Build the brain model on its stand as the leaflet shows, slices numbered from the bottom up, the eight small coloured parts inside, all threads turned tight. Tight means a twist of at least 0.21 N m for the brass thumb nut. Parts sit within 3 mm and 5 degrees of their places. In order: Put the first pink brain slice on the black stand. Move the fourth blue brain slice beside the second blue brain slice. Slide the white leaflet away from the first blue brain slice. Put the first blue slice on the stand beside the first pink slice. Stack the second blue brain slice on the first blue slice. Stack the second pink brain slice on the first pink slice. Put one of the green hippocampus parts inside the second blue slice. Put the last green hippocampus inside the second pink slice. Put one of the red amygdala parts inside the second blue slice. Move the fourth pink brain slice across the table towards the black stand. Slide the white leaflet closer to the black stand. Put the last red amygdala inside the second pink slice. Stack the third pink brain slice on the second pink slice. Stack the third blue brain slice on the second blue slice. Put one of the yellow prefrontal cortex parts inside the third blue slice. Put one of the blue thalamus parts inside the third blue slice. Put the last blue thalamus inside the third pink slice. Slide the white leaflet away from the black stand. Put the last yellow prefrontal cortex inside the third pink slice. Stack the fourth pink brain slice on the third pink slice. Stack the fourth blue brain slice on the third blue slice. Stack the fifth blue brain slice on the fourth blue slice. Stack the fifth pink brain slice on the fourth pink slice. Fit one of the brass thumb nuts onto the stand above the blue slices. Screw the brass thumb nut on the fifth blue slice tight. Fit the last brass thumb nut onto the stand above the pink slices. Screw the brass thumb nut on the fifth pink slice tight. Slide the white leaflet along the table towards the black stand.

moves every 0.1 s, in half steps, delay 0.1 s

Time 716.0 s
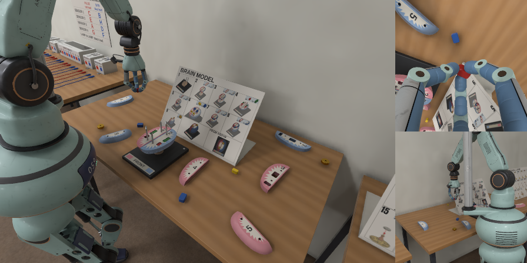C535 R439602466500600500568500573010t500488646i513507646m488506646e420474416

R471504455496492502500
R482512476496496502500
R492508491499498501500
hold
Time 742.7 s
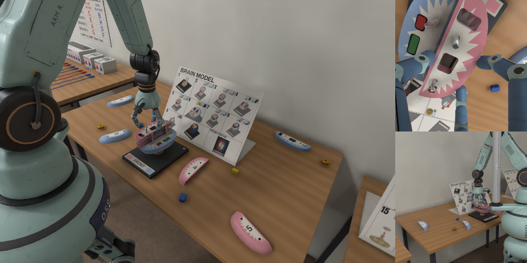C535 R461621424497600499425499566061t500453647i528516646m469518646e449482386

R500510500
hold
R500500500
hold
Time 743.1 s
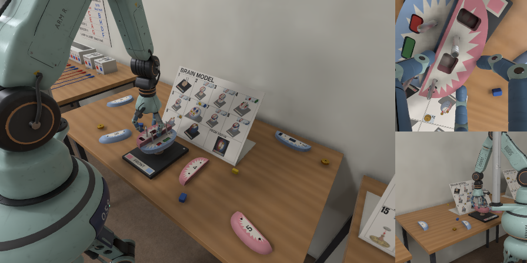C535 R461624425497600499425499566062t500452647i528517646m469519646e450484388

Rt500512498i497495499m504494499
Rt500504500i499498500m501497500
Rt500499500i501500500m499500500
Rt500497500i503501500m497501500
Rt500495500i505502500m495502500
Rt500489500i519510500m484508500
R500496500t500492500i516509500m487507500
R500482500t500499500m491505500
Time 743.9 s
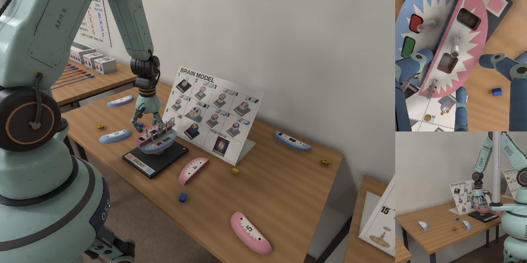C535 R461624425497600499425499566082t500444647i538522647m460523647e450483388

R499464499t500505500i504502500
R500442500
R500428500
R500430500
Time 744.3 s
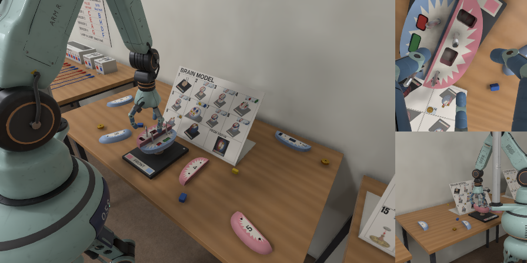C535 R461617425498600499425499566090t500446647i546527646m454526647e448479383

R500442500
R500468500
hold
hold
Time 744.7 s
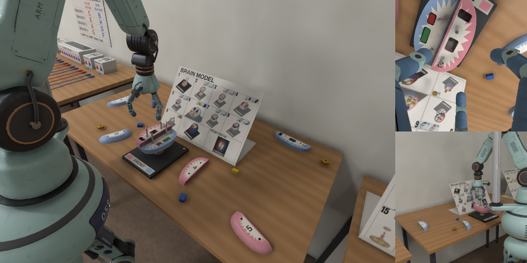C535 R461604424498600499425499566089t500447647i546526647m454526647e444473375

R501500501
Rt500508500i493496500m506496500
R500500500i496498501
Ri496498501m506497500
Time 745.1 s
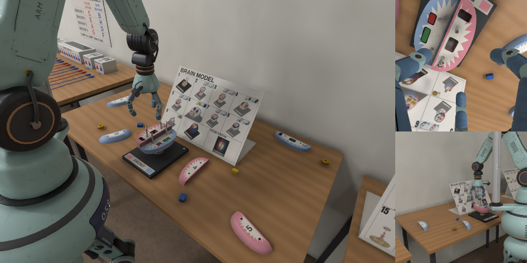C535 R461604425497600499424499566087t500448647i545526647m455526647e444473375

Ri493496499
Ri493496499
Ri493496499
Ri493496499
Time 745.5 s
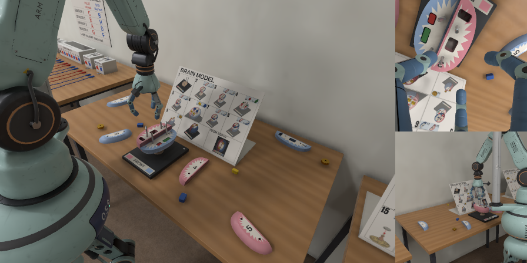C535 R461604425497600499424499566073t500455647i537522646m461523647e444473375

Ri493496499
Ri493496498
Ri493496498
Ri493496498
